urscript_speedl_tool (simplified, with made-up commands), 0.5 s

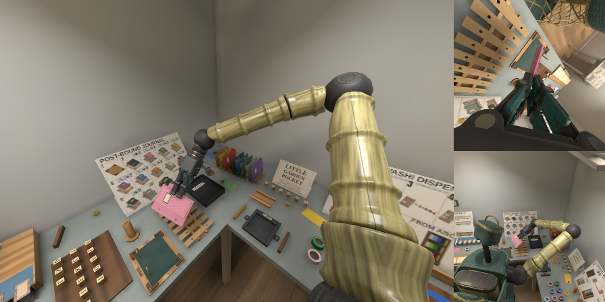R -190 435 433, -43 74 -52, -16 -63 -76, 4. Base. Head -29 30. Camera 634, 0 50 87, 100 0 0

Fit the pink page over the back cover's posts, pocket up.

speedl(in_tool([0.043, 0.063, 0.206, -0.89, -0.18, 0.67]), a=5)
rq_move(255)
set_base([0.000, 0.000, 0.000])
set_head([0.00, 0.00])
